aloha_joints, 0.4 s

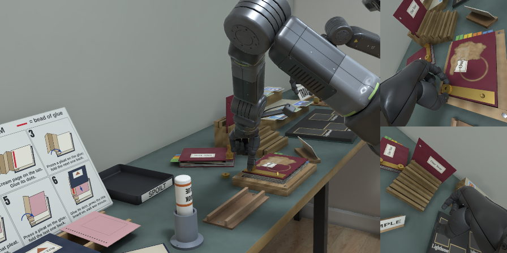R joints 107 77 -70 122 -100 86 -135, 455 -328 192, 0 0 -100, 100 0 0, 20, tips 15 22 124, 15 71 125, 6 43 74, -10 40 66, -22 39 60. L joints 146 22 -147 119 96 -9 32, 456 52 59, -1 0 -100, -59 81 0, 5, tips 9 -33 123, 24 -61 125, 7 -45 63, -10 -43 56, -22 -42 51. Torso joints 179. Base. Camera -94 1082 495, 57 -78 -26, -82 -57 -6
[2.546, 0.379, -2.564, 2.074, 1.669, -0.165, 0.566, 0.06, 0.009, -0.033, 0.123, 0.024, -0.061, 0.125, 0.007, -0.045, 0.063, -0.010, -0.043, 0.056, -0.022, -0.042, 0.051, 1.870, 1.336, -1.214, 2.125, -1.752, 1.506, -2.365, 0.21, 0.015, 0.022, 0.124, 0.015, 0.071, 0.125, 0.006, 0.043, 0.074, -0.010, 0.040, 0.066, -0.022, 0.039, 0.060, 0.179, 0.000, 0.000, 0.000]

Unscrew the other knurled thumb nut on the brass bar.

[2.493, 0.436, -2.450, 2.130, 1.204, -0.390, 1.162, 0.00, 0.024, -0.056, 0.113, 0.020, -0.039, 0.115, 0.007, -0.045, 0.062, -0.010, -0.043, 0.056, -0.021, -0.041, 0.051, 1.870, 1.336, -1.213, 2.125, -1.752, 1.507, -2.365, 0.21, 0.015, 0.022, 0.124, 0.015, 0.071, 0.125, 0.006, 0.044, 0.074, -0.010, 0.041, 0.066, -0.021, 0.039, 0.060, 0.179, 0.000, 0.000, 0.000]
